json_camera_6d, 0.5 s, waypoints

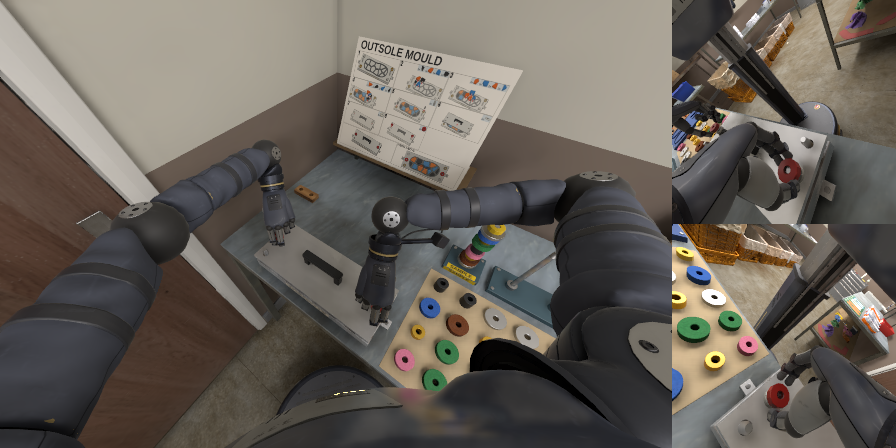R 98 186 543, 1 62 79, -22 77 -60, 39, tips 15 20 125, 23 74 126, 7 74 125, -10 41 63, -21 39 57. L -166 33 666, -3 62 78, -26 -76 60, 26, tips 16 -25 124, 24 -66 125, 6 -66 125, -10 -43 56, -22 -42 51. Base. Head -14 52. Camera 630, 0 -61 -79
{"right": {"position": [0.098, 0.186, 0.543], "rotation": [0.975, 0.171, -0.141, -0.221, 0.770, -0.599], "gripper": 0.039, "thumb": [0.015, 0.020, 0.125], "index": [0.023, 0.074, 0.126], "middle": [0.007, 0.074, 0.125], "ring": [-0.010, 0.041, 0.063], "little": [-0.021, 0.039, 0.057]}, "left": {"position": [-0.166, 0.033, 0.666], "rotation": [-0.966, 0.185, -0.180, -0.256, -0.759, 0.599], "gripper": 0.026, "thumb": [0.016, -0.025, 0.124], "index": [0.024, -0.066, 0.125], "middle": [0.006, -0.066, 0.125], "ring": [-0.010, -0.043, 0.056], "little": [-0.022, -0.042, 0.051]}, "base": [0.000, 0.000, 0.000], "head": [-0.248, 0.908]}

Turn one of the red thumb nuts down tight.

{"right": {"position": [0.098, 0.186, 0.543], "rotation": [0.634, -0.612, 0.472, 0.773, 0.506, -0.383], "gripper": 0.039, "thumb": [0.015, 0.020, 0.125], "index": [0.023, 0.075, 0.125], "middle": [0.007, 0.074, 0.125], "ring": [-0.010, 0.040, 0.066], "little": [-0.021, 0.039, 0.059]}, "left": {"position": [-0.167, 0.034, 0.667], "rotation": [-0.966, 0.183, -0.182, -0.257, -0.759, 0.598], "gripper": 0.011, "thumb": [0.016, -0.036, 0.123], "index": [0.023, -0.059, 0.124], "middle": [0.006, -0.064, 0.124], "ring": [-0.010, -0.042, 0.056], "little": [-0.022, -0.042, 0.051]}, "base": [0.000, 0.000, 0.000], "head": [-0.247, 0.908]}
